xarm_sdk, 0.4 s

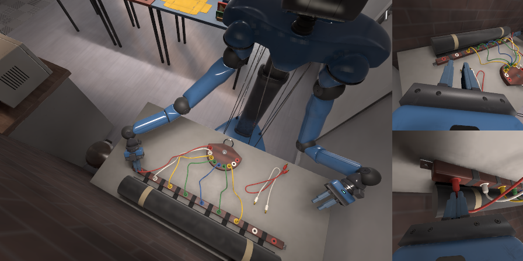R 711 -482 75, 60 42 -69, -58 81 -1, 5. L 511 371 242, 75 -52 -42, -57 -82 -1, 22. Base. Camera 774 -72 1080, -38 -20 -90, -44 90 -1
right.set_servo_cartesian([710.7, -481.6, 75.1, -179.0, 46.7, -143.8])
right.set_gripper_position(42)
left.set_servo_cartesian([510.7, 371.2, 242.0, -179.2, -65.1, -35.6])
left.set_gripper_position(203)
base.move(0.0, 0.0, 0.0)

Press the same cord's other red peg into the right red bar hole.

right.set_servo_cartesian([710.8, -481.6, 63.0, -180.1, 45.5, -144.6])
right.set_gripper_position(4)
left.set_servo_cartesian([514.4, 368.6, 241.2, -179.2, -64.8, -35.6])
base.move(0.1, 0.0, 0.0)
